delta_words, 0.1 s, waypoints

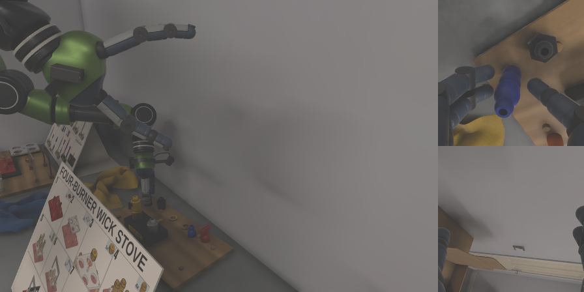R -61 91 423, 97 24 10, 24 -97 3, 126, tips 0 -75 146, 12 74 147, -12 74 147. L -217 516 879, -2 99 11, 13 11 -99, 34, tips 0 26 146, 12 -25 146, -12 -26 146. Base. Camera 562, 0 37 93, 100 0 0

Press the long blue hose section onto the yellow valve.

R right 1t500500500i500500500m500500500 L down 2 tipaway 0 close 1t500500500i500500500m500499499 B500500500
